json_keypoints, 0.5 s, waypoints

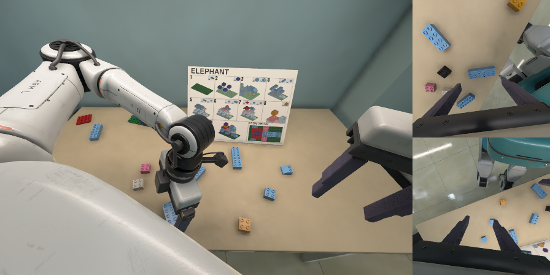R 350 -120 233, 0 0 -100, 0 100 0, 70. L 206 198 78, -29 19 -94, -55 -83 0, 118. Base. Head 30 47. Camera 139 40 502, 60 34 -73, 50 -87 0
{"right": {"points": [349.5, -120.0, 353.3, 349.5, -164.9, 233.2, 349.6, -74.8, 233.4]}, "left": {"points": [240.7, 175.1, 190.4, 168.1, 140.6, 77.6, 244.8, 255.9, 78.0]}, "base": [0.0, 0.0, 0.000], "head": [0.524, 0.813]}

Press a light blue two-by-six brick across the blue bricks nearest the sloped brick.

{"right": {"points": [349.5, -120.0, 353.3, 349.5, -164.8, 233.1, 349.5, -74.7, 233.4]}, "left": {"points": [237.0, 171.4, 183.0, 164.6, 136.7, 70.2, 242.3, 251.4, 70.0]}, "base": [-0.2, 0.0, 0.000]}
